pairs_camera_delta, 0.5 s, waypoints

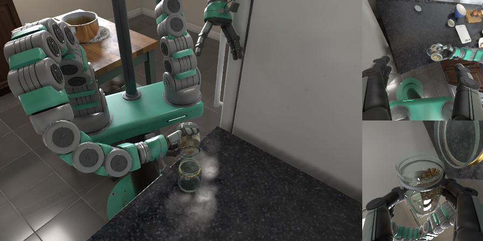R 26 54 867, 85 -22 48, -30 55 78, 57, tips 0 -38 145, 12 34 146, -12 38 146. L 115 -205 866, 3 100 4, -86 5 -51, 126, tips 0 75 145, 12 -74 147, -12 -74 147. Camera 1663, 0 -75 -66

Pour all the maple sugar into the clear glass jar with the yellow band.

R: position x=+3 y=+0 z=-10 rotation rx=+9.3 ry=+1.2 rz=+1.4 grip=-15 thumb thumb_x=+0 thumb_y=+27 thumb_z=-7 index index_x=+0 index_y=-23 index_z=-5 middle middle_x=+0 middle_y=-22 middle_z=-4 | L: position x=+0 y=+0 z=+0
